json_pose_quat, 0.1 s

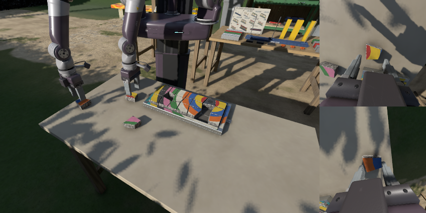R 447 -376 864, 0 0 -100, -35 -94 0, 51. L 339 -128 866, 0 0 -100, -97 24 0, 65. Base. Camera 969 162 1322, -74 -18 -64, -22 97 -1
{"right": {"position": [0.447, -0.376, 0.864], "rotation": [0.000, 0.984, -0.176, -0.002], "gripper": 0.051}, "left": {"position": [0.339, -0.128, 0.866], "rotation": [0.001, 0.614, -0.789, 0.002], "gripper": 0.065}, "base": [0.000, 0.000, 0.000]}

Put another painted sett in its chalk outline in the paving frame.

{"right": {"position": [0.445, -0.376, 0.863]}, "left": {"position": [0.338, -0.127, 0.864]}}
